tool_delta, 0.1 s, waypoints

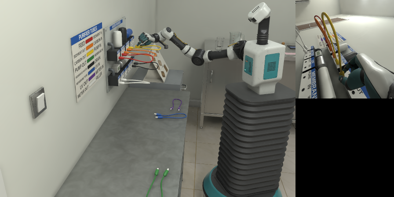R -62 489 2035, -81 48 -33, -14 -71 -69, 1, tips 18 36 123, 16 59 124, 6 45 63, -10 43 56, -22 41 51. Base. Camera 1668, 0 40 92, 100 0 0

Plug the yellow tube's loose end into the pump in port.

R500501499500500500499t503533483i507467481m500500500r501499500l501500500 B500500500
